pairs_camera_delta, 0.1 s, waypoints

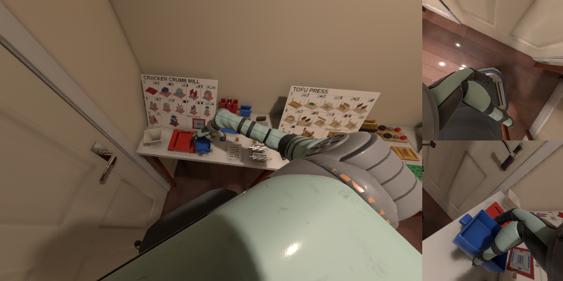R -43 6 758, 0 54 84, -100 -2 2, 78, tips 12 -8 104, 18 83 106, 3 82 105. L -261 526 784, 34 -39 85, 25 -84 -48, 81, tips 13 10 103, 18 -89 104, 3 -90 105. Base. Head -29 57. Camera 1562, 0 -54 -84

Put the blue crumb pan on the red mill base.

R: position x=-66 y=-23 z=+2 rotation rx=-0.2 ry=+1.4 rz=+2.9 grip=-15 thumb thumb_x=+0 thumb_y=+14 thumb_z=+2 index index_x=+0 index_y=-8 index_z=+1 middle middle_x=+0 middle_y=-6 middle_z=+0 | L: position x=-1 y=+0 z=+0 rotation rx=-0.2 ry=+0.1 rz=-0.1 thumb thumb_x=+0 thumb_y=+0 thumb_z=+0 | base forward=+0 left=+0 turn_left=+0.0 | head pan=+0.1 tilt=-0.3
